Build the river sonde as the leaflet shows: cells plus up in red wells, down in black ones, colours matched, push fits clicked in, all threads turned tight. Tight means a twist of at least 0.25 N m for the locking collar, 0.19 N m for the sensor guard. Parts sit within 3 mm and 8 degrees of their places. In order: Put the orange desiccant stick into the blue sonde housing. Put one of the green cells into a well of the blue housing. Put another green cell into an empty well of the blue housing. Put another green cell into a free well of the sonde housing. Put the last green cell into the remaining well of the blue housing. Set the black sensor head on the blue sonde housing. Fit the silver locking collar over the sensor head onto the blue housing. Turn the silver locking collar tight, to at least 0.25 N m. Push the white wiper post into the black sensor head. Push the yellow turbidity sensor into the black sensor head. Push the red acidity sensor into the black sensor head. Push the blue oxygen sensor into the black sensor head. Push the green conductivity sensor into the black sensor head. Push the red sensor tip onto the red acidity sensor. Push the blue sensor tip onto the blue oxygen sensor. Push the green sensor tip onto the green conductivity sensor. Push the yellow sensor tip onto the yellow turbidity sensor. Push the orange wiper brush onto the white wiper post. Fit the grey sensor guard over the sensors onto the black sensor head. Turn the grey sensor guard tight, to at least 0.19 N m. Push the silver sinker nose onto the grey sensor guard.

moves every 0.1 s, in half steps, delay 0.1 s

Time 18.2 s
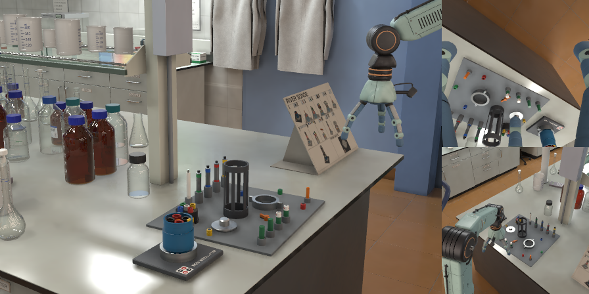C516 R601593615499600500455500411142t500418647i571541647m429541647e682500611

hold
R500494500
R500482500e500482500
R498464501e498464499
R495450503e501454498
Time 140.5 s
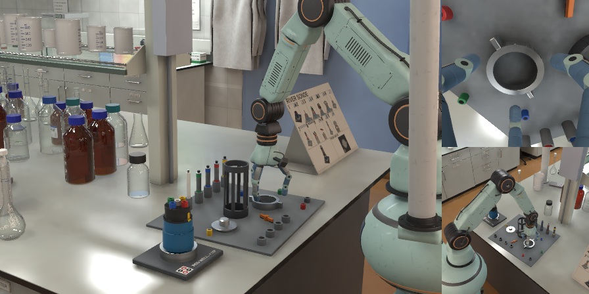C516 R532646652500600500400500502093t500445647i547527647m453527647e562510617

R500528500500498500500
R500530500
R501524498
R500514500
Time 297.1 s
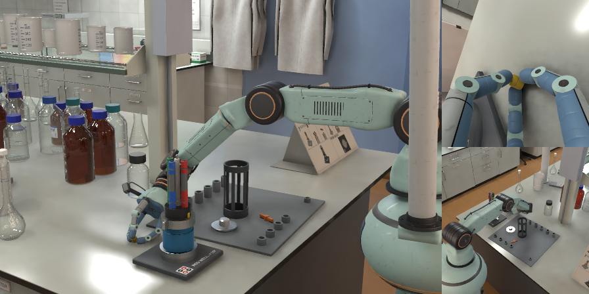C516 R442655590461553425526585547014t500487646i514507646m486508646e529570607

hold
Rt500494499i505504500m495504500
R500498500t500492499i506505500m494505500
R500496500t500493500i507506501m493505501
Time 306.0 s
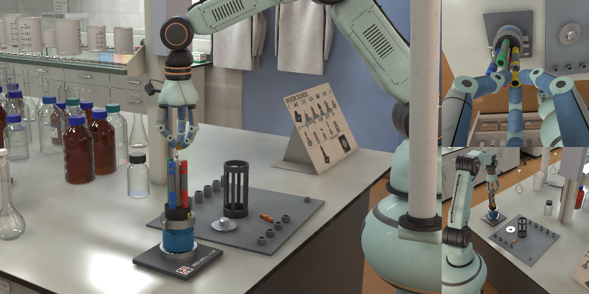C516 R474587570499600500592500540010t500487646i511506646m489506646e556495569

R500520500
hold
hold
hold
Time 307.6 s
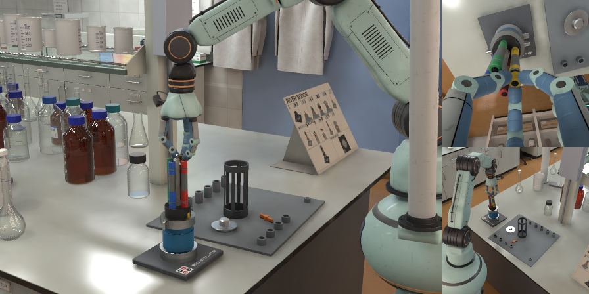C516 R475593569499600500597501526010t500487646i511506646m489506646e555496569

R500520500
R500524500
R500526500
R500528500i485490491m516491490
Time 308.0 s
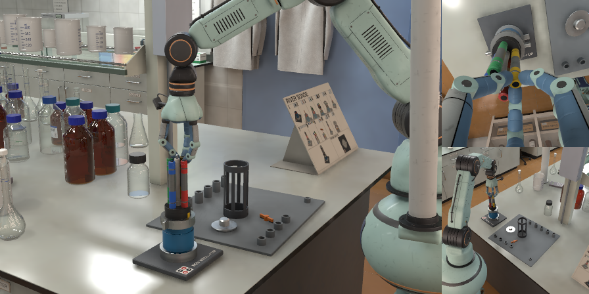C516 R475595569498600500597502526009t500488645i511507646m489507646e555496569

hold
hold
R500518500
R500508500
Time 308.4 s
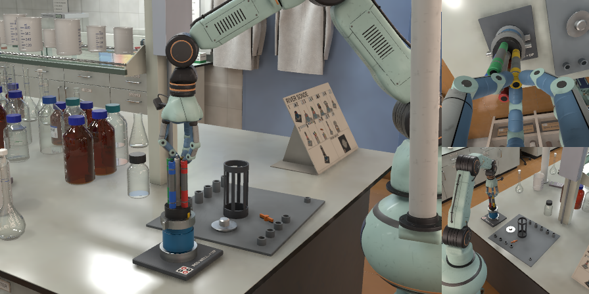C516 R475595569498600500597502526009t500489644i511507646m489507646e555496569

R500500500
R500494500
R500494500
hold
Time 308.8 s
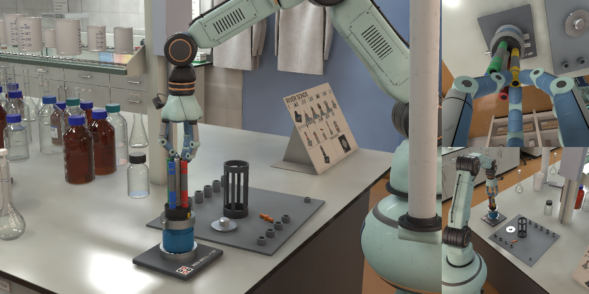C516 R476594569499600500597501526010t500488646i511506646m489506646e555496569

hold
R500498500t500506498i492495496m508495496
R500500500t500500499i499500500m501500500
R500498500t500498500i502501500m498501500
R500494500t500496500i503502500m497502500
R498486499i502501499m498501499
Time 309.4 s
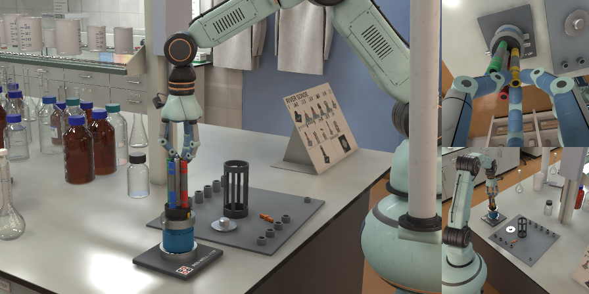C516 R476594569499600500597501526012t500487645i513507647m487507647e555496569

R498482499t500498501i495497500m504497500
R500486500t500507498i490494495m510494495
R500494500t500515493i481489488m519489488
R500498500t500503501i499499501m502499501
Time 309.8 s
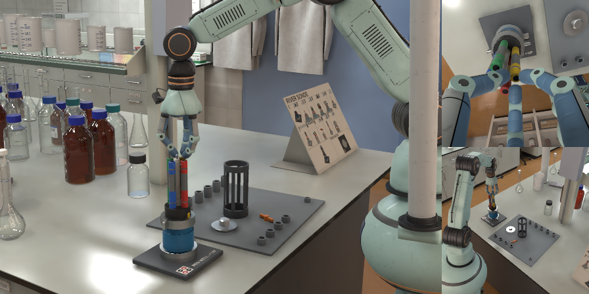C516 R475591569499600500597501526009t500485646i510506646m490506646e556496569

Rt500499503
R500500500t500497502i502502502m498502502
Rt500509495i488494493m511494493
R500506500t500501500i500501500m499500500
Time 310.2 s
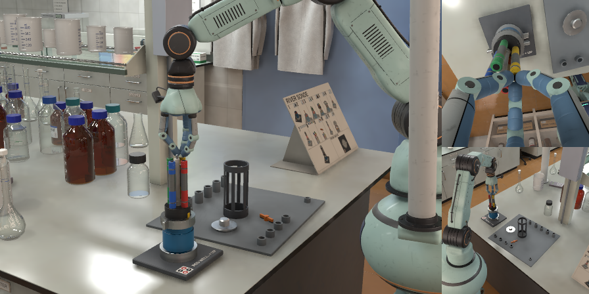C516 R475590569499600500597501526003t500489646i508504646m492504646e556496569

R500512500
R500512500m498502502
R500512500501500498500
R500512500i502501502
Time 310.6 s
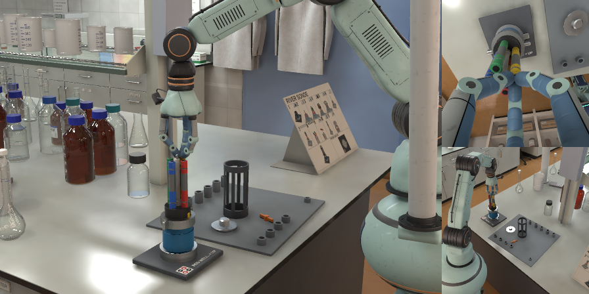C516 R475592569499600500597501526002t500490646i507504645m492503645e555496569

Ri502502502m498502502
R500504500m498503502
R500496500i503503503m498503503
R500496500m497504503
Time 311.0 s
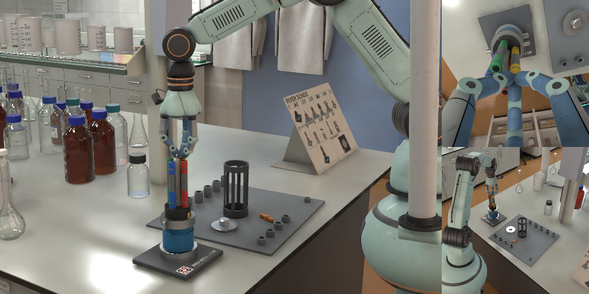C516 R475591569500600500597500526002t500490646i507504646m492504646e555496569

Rm499501501
Ri500500499m500499499
Ri499499499m501499499
Rt500495500i504502499m496502499
R500498500t500493500i505503499m494503499
R500494500i505503500m495503500
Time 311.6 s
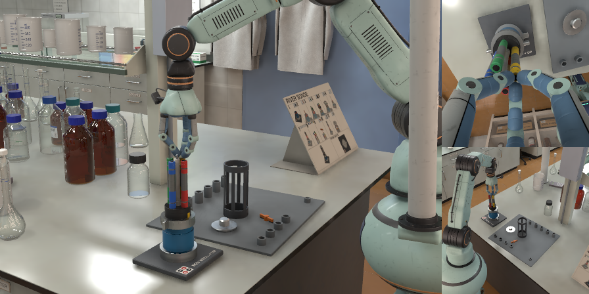C516 R475591569500600500597500526006t500489646i510506647m491506647e555496569

R503484503500496500500
R508476508500490500500
R516480517500482500500
R523490523500472500500
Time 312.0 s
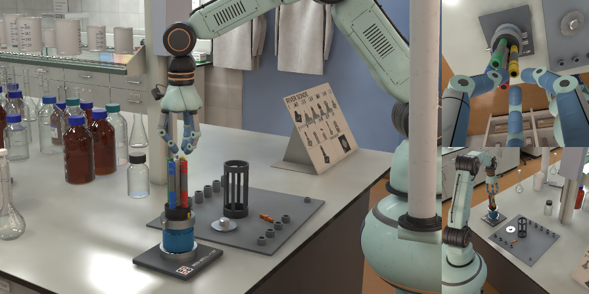C516 R476588570500600500596500529017t500483646i514508647m486508647e557495569

R526500526498466499500
R526506526498464499500t500495500i505503500m495503500
R528510528500464500500
R530514528500464500500m496502500
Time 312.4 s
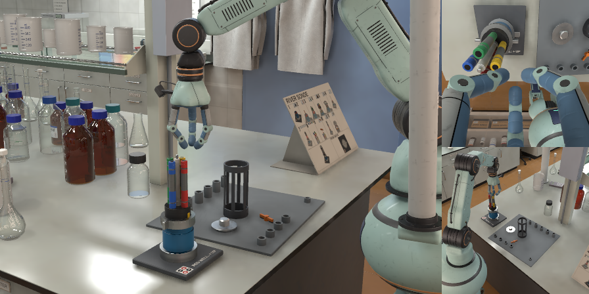C516 R481587575500600499586500551020t500482646i515509647m485509647e561492572

R528516526500464500500
R528518528500464500500
R530520528500462500500
R530520528500462500500
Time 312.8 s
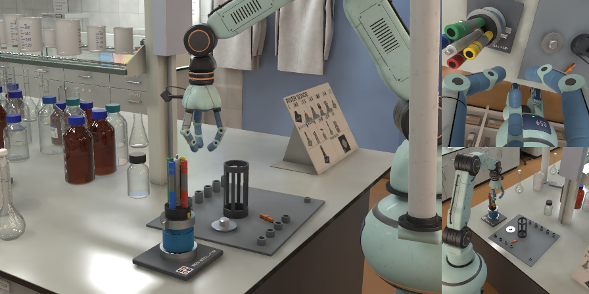C516 R487591581500600500569501573028t500478646i519511647m481511647e565490574

R530522528500462500500
R530524528501464498500
R528524528500464500500
R530524528500462500500
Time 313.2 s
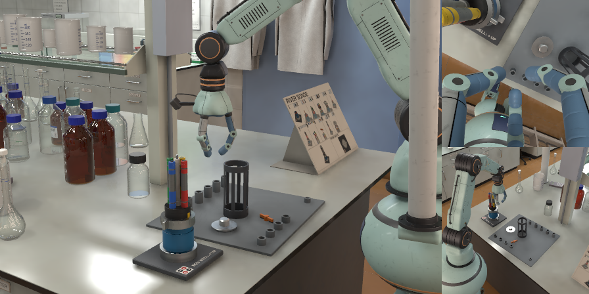C516 R494596587500600500546500589028t500478646i519511647m481511647e567489576

R530524528500462500500
R530524528500462500500
R530526528500462500500
R530526528500462500500
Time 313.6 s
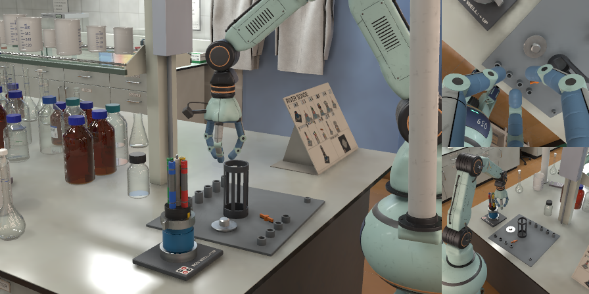C516 R500601594500600499519501598028t500478646i519511647m481511647e569488578

R530526528500462500500
R532526529500462500500
R530526528502464501500
R530528528502462501500
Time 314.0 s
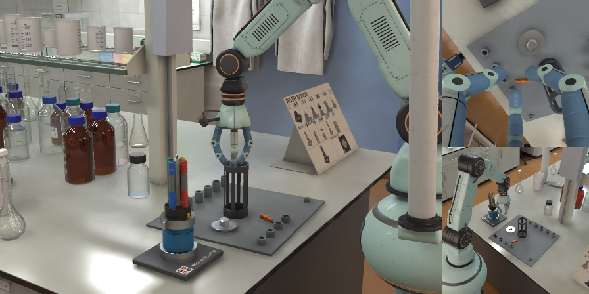C516 R507607600500600499490501600028t500478646i519511647m481511647e570488581

R530528528500462500500
R528528528500464500500
R528530528500464500500
R530530527501464498500
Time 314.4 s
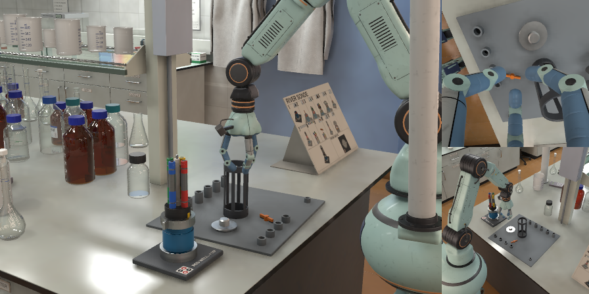C516 R513613606500600500463500593028t500478646i519511647m481511647e570489584

R530532527501464498500
R528534528500464500500
R528534528500464500500
R528534526500466500500
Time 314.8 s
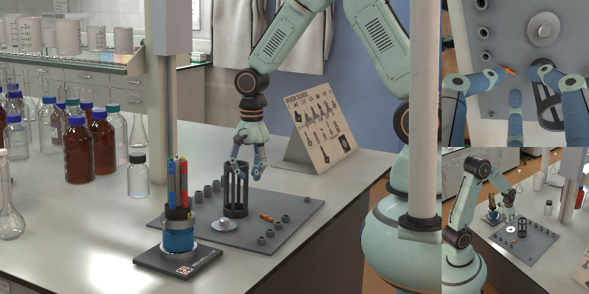C516 R519620612500600500439501579028t500478646i519511647m481511647e568491588

R528540526500466500500
R526542526502466501500
R526548526502466501500
R525552523500468500500
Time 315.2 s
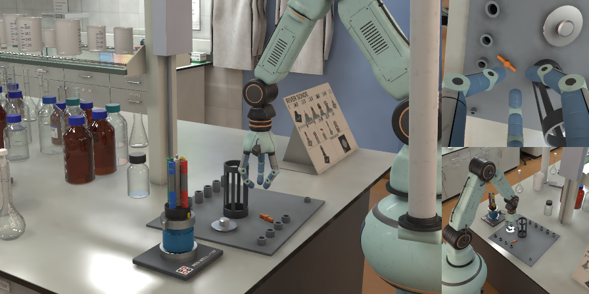C516 R525628618500600500421500561028t500478646i519511647m481511647e566494594

R524566521500470500500
R518572517500476500500
R510560511500488500500
R503542505
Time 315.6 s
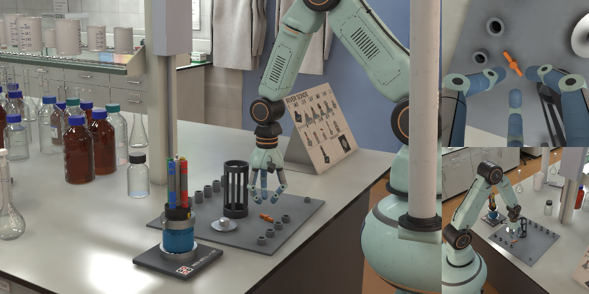C516 R530642623500600500409500542028t500478646i519511647m481511647e560502602

R502520501
hold
hold
hold
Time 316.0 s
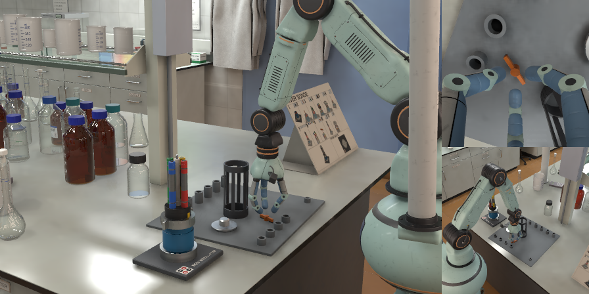C516 R530648624500600500409500541028t500478646i519511647m481511647e557505604

R502514501500496500500
R504528501500494500500
R504530501
R502522499
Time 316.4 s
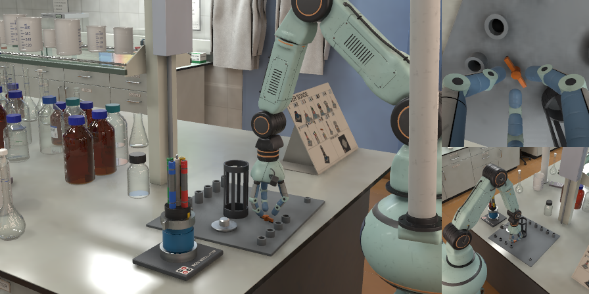C516 R531651624500600500408500538028t500478646i519511647m481511647e556507605

R501512498
hold
hold
Rt500505500i495497500m505497500
hold
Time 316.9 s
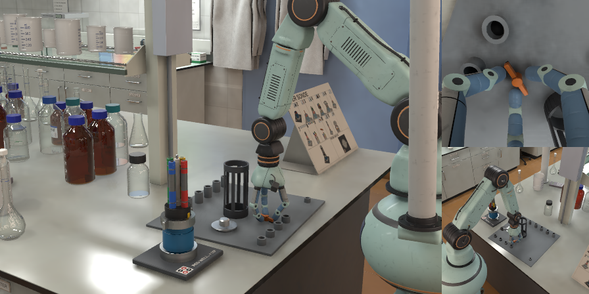C516 R531654623500600500408500538028t500478646i519511647m481511647e554510607

Rt500505500
Rt500505500i495497500m505497500
Rt500505500i495497500m505497500
Rt500505500i497498500m505497500
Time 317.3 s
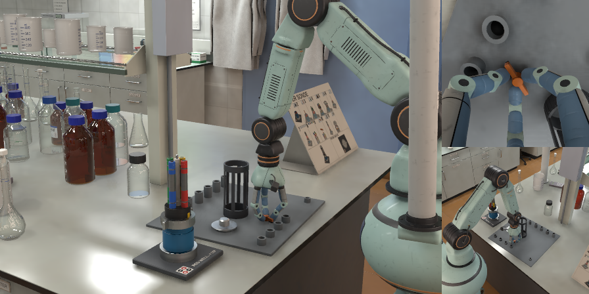C516 R531654623500600500408500538017t500484647i515508647m486508647e554510606

Rt500499500i500500499m506497499
Rm507497499
Rm507497499
Rt500502499i496499498m503499498
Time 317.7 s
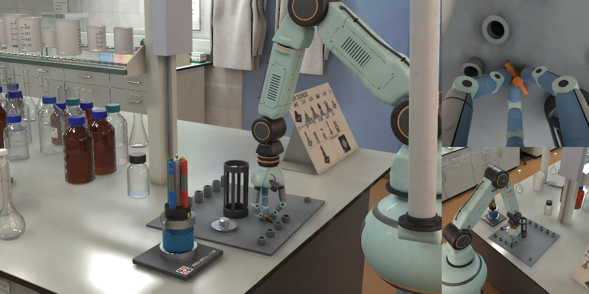C516 R531653623500600500408500538013t500485647i515508647m490505648e555510606

Rt500506498i492496497m506497496
Rt500509496i488494494m509495493
R500498500i488494494m510495494
R500484500m510496495
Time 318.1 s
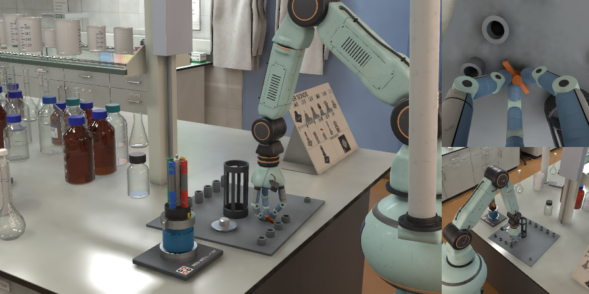C516 R531654623500600500408500538009t500487646i514508647m492503646e554510606

R498468499m509497495
R495444497500502500500
R490424491500506500500i489493495
R482416483500510500500
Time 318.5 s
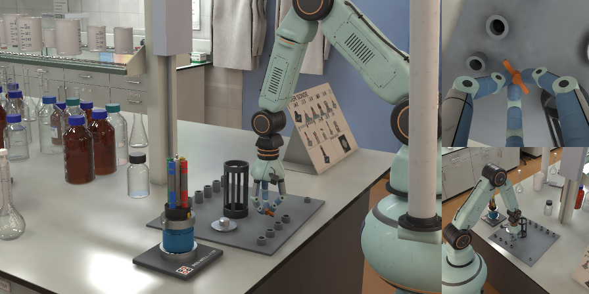C516 R530646623500600500408500539008t500488646i514508647m493502645e558504603

R474416474500514500500
R465416466500520500500
R459420460500524500500i489492493m508498496
R454424455501528498500
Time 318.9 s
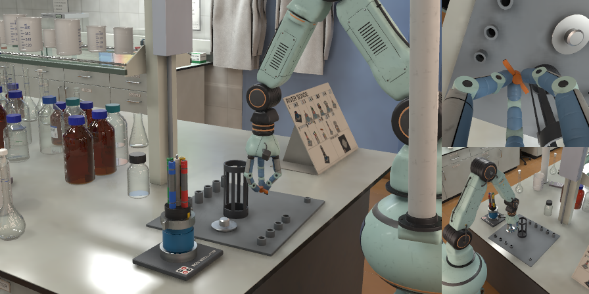C516 R525628618500600500413499549008t500488646i514508647m493502645e567493593

R451428452498530499500
R446434447498532499500
R442438444500532500500
R440442443500534500500
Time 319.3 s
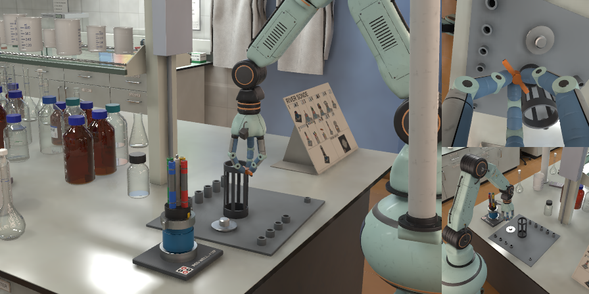C516 R515612607500600500426500567008t500488646i514508647m493502645e571488584

R439442441498536499500
R441448441498536499500i489492494m508499496
R440450439500536500500
R440452439499536502500
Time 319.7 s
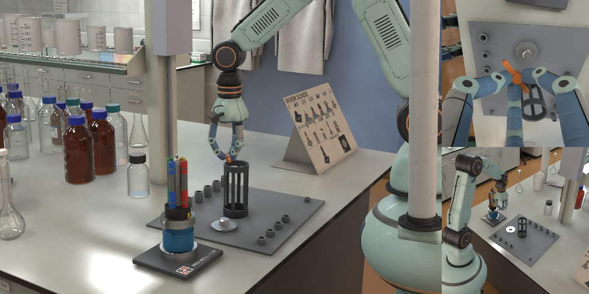C516 R502600594501600500445500584008t500488646i514508647m493502645e571487578

R439454441499536502500
R441456441500534500500
R442460444500534500500
R442466444499534502500
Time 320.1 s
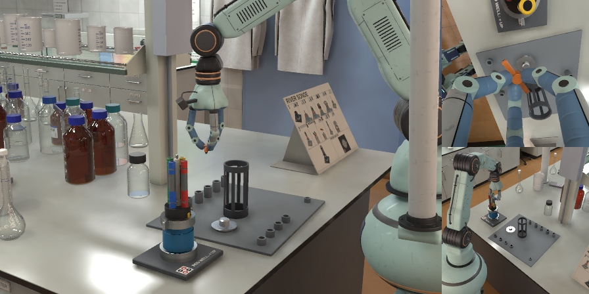C516 R489589581500600501470499595008t500488646i514508647m493503645e566489573

R444474444498532501500
R449486449498530499500
R454500455500526500500i489491494m508500497
R469516469500518500500
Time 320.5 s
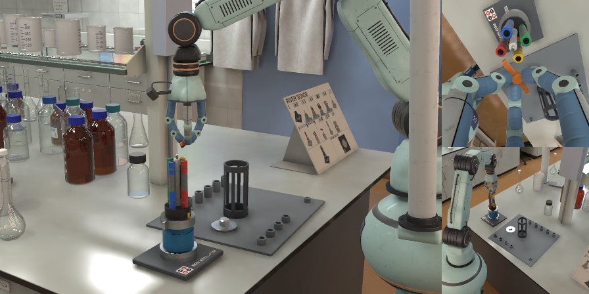C516 R478583569501600500494500600008t500488646i514508647m493503645e559493569

R487522486499508502500
R497516497499504502500t500505498i490492494m506500497
Rt500504499i491493495m504501499
hold
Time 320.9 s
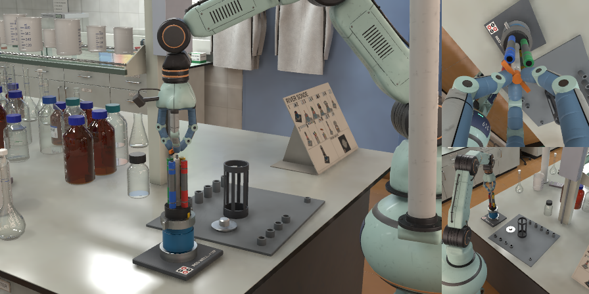C516 R473587565500600500503500600008t500488646i515507647m494503646e555496567

Ri490494495
Rm505500498
R500500500501500502500
R500500500501502504500
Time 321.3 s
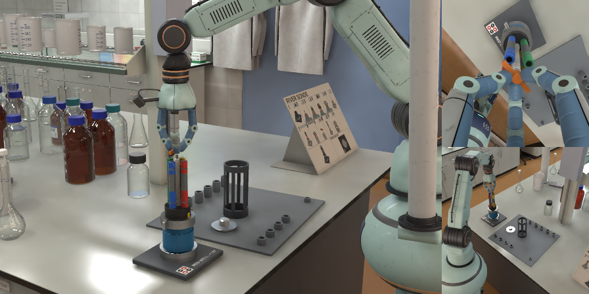C516 R473587565500600500503500600009t500488646i515508647m493504646e555496567

R502500499500506506500
R502500499502508509500
R504500501503506511500
R502500501503506511500
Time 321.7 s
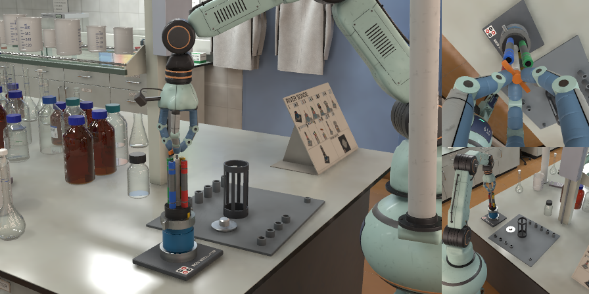C516 R473587564496600501506499600009t500488646i515508647m493504646e557495567

R502500499502506509500
R502500499502508509500
R502500501501508511500
R504500501502506509500
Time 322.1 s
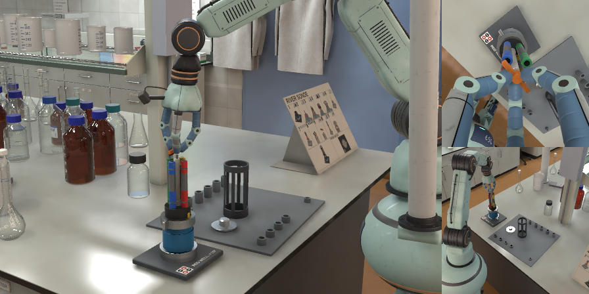C516 R474587564488599503512498599009t500488646i515508647m493504646e561492567

R502500501502504507500
R500502500501504504500m504499498
R500506500
R500510500
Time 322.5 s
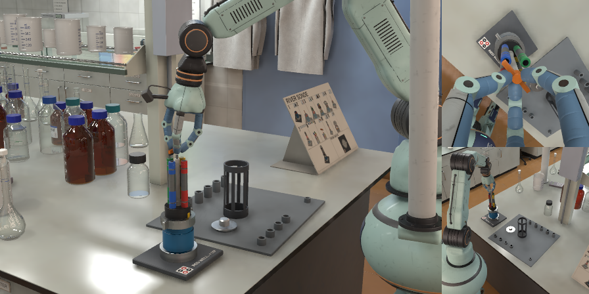C516 R474587565483598505516498599009t500488646i515508647m493504646e563490567

R500512500i489494494
R500510500
R499506502
hold
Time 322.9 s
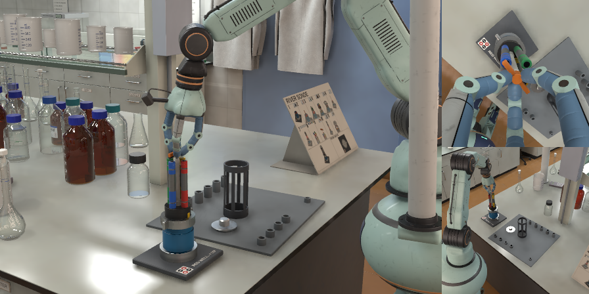C516 R474589565483598505516498599008t500488646i514508647m493503646e563491567

R500502500
hold
hold
R500500500502492501500
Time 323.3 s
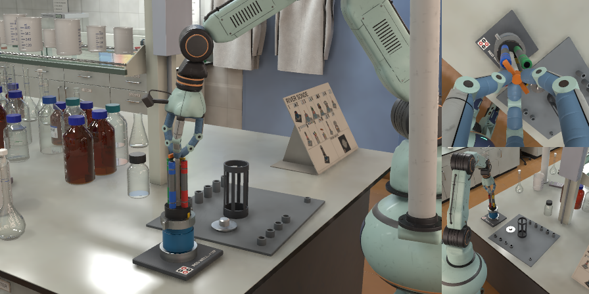C516 R474590565483598505516498599008t500488646i513508647m492503646e562491567

R500500500502484501500t500503498i493495496m503500498
Rt500501500i498498499m501500500
Rt500499500i501500500m499500500
Rt500497500i503501500m497502500
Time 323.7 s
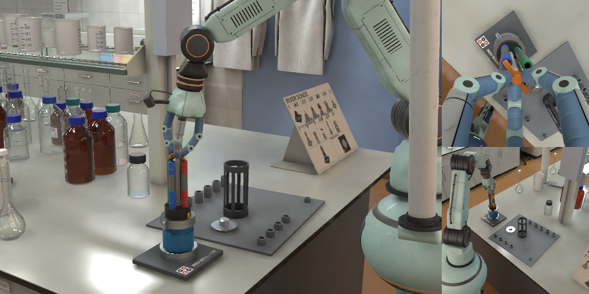C516 R474590565482598504509497600009t500487646i514508647m492503646e563491567

Rt500495500i504502500m496503500
Rt500492500i506503500m490508500
Rt500495500i503502500m492506500
Ri500500499
